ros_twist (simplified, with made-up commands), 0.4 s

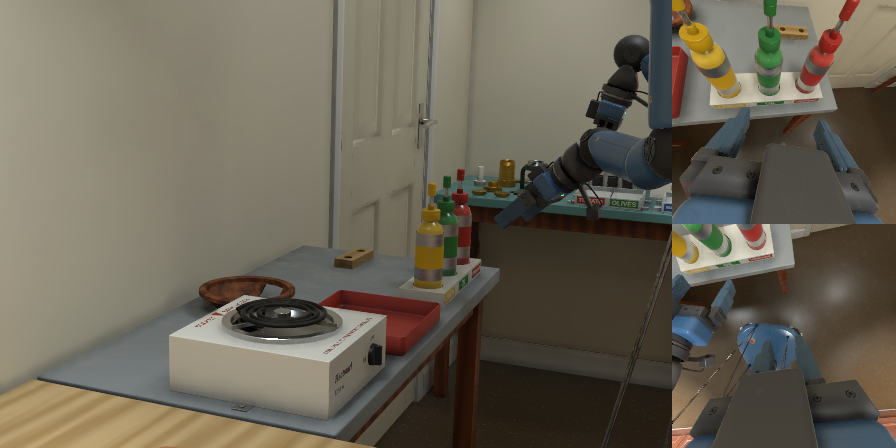R 321 -147 267, 25 7 -96, 27 -96 0, 32. L 406 30 162, 73 -2 -68, -2 -100 0, 93. Base. Camera -388 1711 521, 58 -79 -21, -80 -60 2

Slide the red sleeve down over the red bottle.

finished: true
